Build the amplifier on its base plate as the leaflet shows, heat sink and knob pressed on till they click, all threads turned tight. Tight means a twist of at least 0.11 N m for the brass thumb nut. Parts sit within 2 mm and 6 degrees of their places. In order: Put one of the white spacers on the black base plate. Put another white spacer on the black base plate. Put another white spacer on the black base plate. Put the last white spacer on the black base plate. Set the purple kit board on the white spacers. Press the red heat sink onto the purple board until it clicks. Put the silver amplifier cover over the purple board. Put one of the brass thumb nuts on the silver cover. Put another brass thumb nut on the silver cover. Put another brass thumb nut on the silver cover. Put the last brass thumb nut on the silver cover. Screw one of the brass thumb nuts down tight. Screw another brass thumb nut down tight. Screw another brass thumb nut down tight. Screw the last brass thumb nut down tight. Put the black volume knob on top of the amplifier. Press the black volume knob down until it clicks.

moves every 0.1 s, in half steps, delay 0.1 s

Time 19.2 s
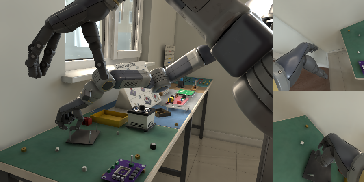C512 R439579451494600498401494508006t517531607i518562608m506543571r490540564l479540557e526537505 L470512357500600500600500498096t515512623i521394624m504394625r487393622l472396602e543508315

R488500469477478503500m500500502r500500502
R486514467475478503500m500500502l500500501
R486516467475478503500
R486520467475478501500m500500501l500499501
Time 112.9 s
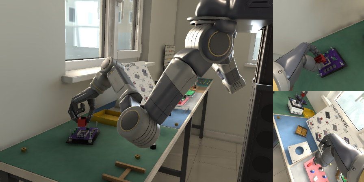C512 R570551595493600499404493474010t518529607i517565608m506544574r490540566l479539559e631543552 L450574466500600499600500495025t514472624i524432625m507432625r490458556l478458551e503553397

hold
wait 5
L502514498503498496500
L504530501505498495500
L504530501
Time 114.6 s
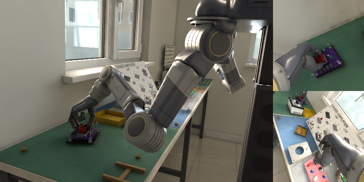C512 R570551595493600499404493474010t518529607i517565608m506544574r490540566l479539559e631543552 L451582467503600502600497496025t514472624i524432625m507432625r490458556l478458551e508556397

Lt504479493i498513496m500508497
L500508498t506467487i498519494m499515495r500500501l500500501
L500514498t507460481i497522492m499518493
L502520498t507459481i497522492r500499500
L502524498t507459480l500500499
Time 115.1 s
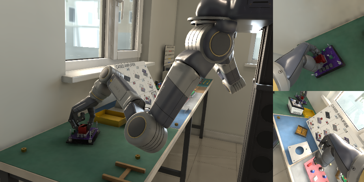C512 R570551595493600499404493474010t518529607i517565608m506544574r490540566l479539559e631543552 L451582467502600502600498496024t514471624i523433625m507433624r490458557l478458552e509557397

L502528498t506459480i498521493m499519492
L502530498
L502534498
hold
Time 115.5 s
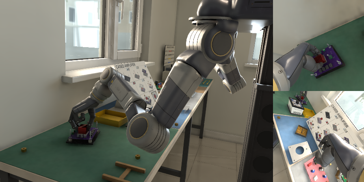C512 R571551595492600499404493474010t518529607i517565608m506544574r490540566l479539559e631543552 L451583467501600503600499496023t514471624i523433625m507433624r490457556l478458551e509557397

L502536498
hold
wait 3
L502526498
L502516498
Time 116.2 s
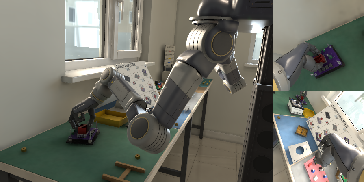C512 R571551595492600499404493474010t518529607i517565608m506544574r490540566l479539559e631543552 L451583467501600503600499496024t514471624i523433625m507433624r490457556l478458551e509557397

L502508498
L502502498
L502502498
hold
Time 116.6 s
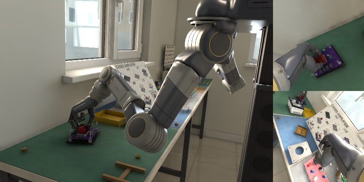C512 R570551595493600499404493474010t518529607i517565608m506544574r490540566l479539559e631543552 L451582467503600502600497496024t514471624i523433625m507433624r490457556l478458551e509557397

hold
Rt500499501i500501502m500500501
Rt500493509i499509511m499501512r500499505l500500501
Rt501478517i498523517m498510532r499502527l502497512
Rt498467515i501532513m498539546r497528550l499510538
Rt499468506i504527504m498559536r497561547l493542546
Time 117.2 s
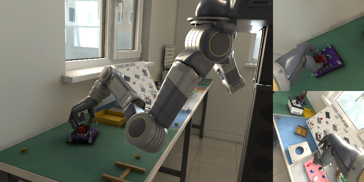C512 R570551595493600499404493474037t518514621i516584624m505548599r490539585l480536568e631543552 L451582467503600502600497496024t514471624i523433625m507433624r490457556l478458551e509557397

Rt497481499i505515498m500550515r499559525l491562528
Rt498492498m500524501r500533504l495550505
Rt499497499m500508499r500514498l499526494
Rr500507499l500510495
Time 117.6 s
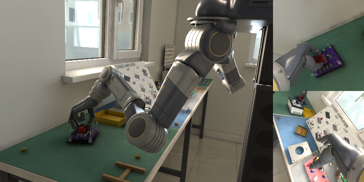C512 R570551595493600499404493474096t515489623i521602625m504604625r488601623l472598606e631543552 L451582467503600502600497496024t514471624i523433625m507433624r490457556l478458551e509557397

hold
hold
hold
hold
R499504496500492500500 Lt503476492i499512497m499511497
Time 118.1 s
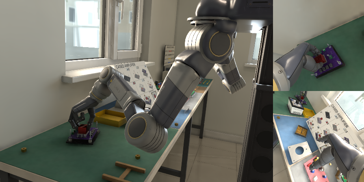C512 R570551595493600499404493474096t515488623i521602626m504606625r488607622l472604602e631543552 L451582467503600502600497496024t514471624i523433625m507433624r490457556l478458551e509557397

R500512492498484498500 Lt500498500i500501500m500501500
R498520489498478498500 Lt500501500i500499500m500499500
R497526487498470498500 Lt500502500i500497500m500498500
R495530483497466495500 Lt500503500i500497500m500497500
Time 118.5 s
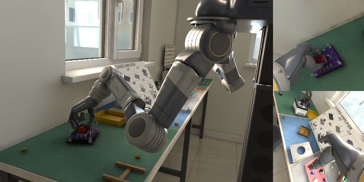C512 R570555593494600497408494461096t515488623i521602626m504606625r488607622l472604602e629543553 L451582467503600502600497496028t514474624i523431625m507431625r490457556l478458551e509557397

R497532483497464495500 L500498498t500509500i500493500m500493500r500501502l500501501
R497532483499464496500 L500480498t501508500m500492500r500502504l501501504
R495532485499466496500e493492515 L499460494t501505500i500498500m500496500r500502506l501501503
R495532483499466494500e500482518 L489450473500504500500t501501500m500501500r500500504l501501505
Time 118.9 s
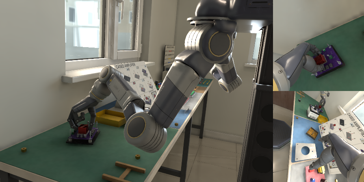C512 R569562590499600494422496437096t515488623i521602626m504606625r488607622l472604602e627542556 L451580467503600502600497496043t514481624i523424625m507423625r490458559l478459553e507556398

R497530483499464494500e504476521 L478450448500510500500r500500503
R495532483499464496500e502474521 L466466426500514500500r500500502l500500503
R495534483499466496500e500476520 L457486410500518500500r500500502l500500502
R497540483501468496500e498478520 L454494405500520500500r500500502
